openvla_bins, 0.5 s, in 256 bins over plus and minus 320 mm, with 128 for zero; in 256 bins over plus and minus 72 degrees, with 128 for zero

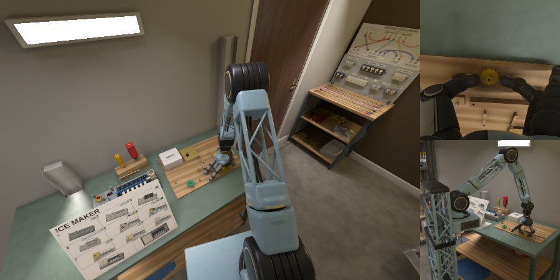R 90 196 1114, 0 72 69, -83 38 -40, 39, tips 0 -33 158, 30 125 157, 0 30 160, -30 125 157. Base. Camera 928, 0 -73 -69

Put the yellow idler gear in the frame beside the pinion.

128 129 129 128 128 128 66 128 128 128 128 128 128 128 128 128 128 128 128 128 128 128
